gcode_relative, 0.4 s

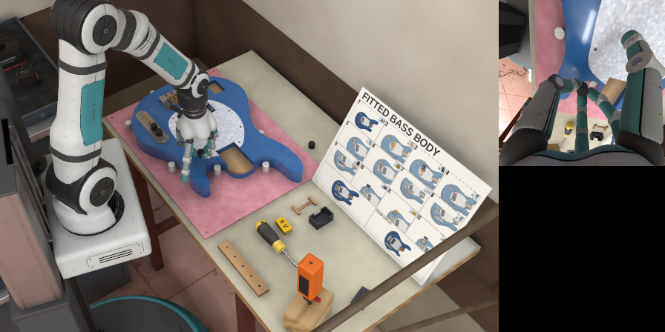R 363 207 94, 2 1 -100, 93 -37 1, 13, tips 0 -14 146, 89 -29 145, 9 13 146, -8 12 146, -96 -31 142. Base. Camera 119 -972 1354, 21 64 -74, 94 -33 -2

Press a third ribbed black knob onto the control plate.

G91 G1 X-37.2 Y88.2 Z14.0 A0.2 B-1.0 C20.5 S0.0
